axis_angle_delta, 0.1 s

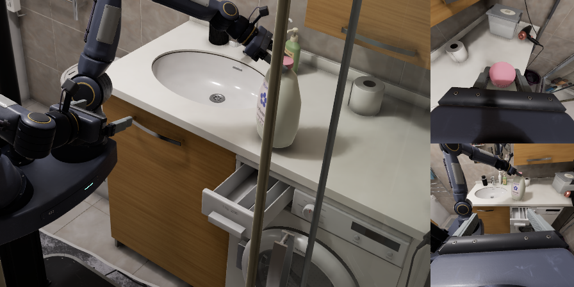R 391 -66 417, -13 94 -33, 99 14 -1, 110. L 470 589 282, 79 30 -53, 36 -93 0, 52. Camera 1236 -885 1219, -45 66 -60, 81 59 5

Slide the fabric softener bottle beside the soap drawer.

right position: 0.0 0.0 0.0; rotation: 0.64 -0.58 -0.50 0.1
left position: -2.0 -0.4 -0.8; rotation: -0.01 0.02 1.00 3.0; gripper: 4.3
